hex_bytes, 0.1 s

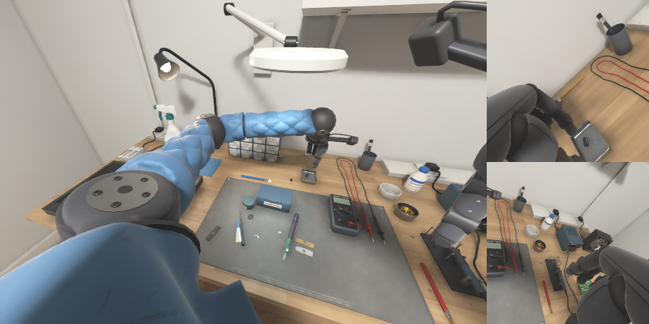R 248 156 129, 0 100 0, 88 0 48, 96, tips 17 -13 122, 29 106 124, 6 107 125, -18 107 121. L 265 378 541, 1 100 2, -41 2 -91, 13, tips 17 -26 124, 25 -68 125, 6 -44 75, -13 -40 66. Camera 508, 0 58 82, 100 0 0

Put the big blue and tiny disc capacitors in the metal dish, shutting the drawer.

done
